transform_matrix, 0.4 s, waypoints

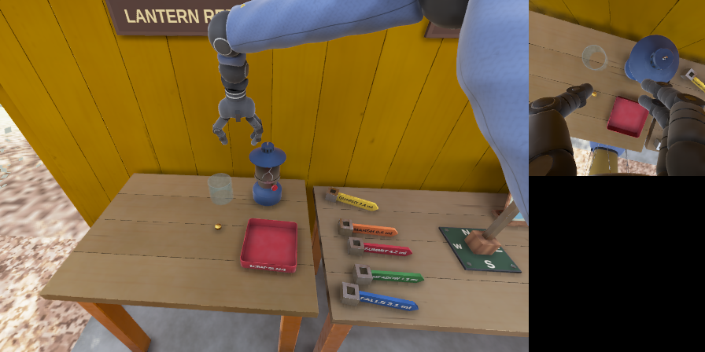R 871 155 373, 26 6 -96, 22 -98 0, 80, tips 0 -52 177, 15 50 178, -15 50 178. Camera 144 5 801, 77 7 -63, 8 -100 0
matrix: 0.939 0.220 0.264 0.871 0.213 -0.976 0.055 0.155 0.270 0.004 -0.963 0.373; gripper: 0.080; thumb: 0.000 -0.052 0.177; index: 0.015 0.050 0.178; middle: -0.015 0.050 0.178

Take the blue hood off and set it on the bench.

matrix: 0.918 0.221 0.330 0.956 0.208 -0.975 0.074 0.074 0.338 0.001 -0.941 0.362; index: 0.015 0.051 0.178; middle: -0.015 0.051 0.178
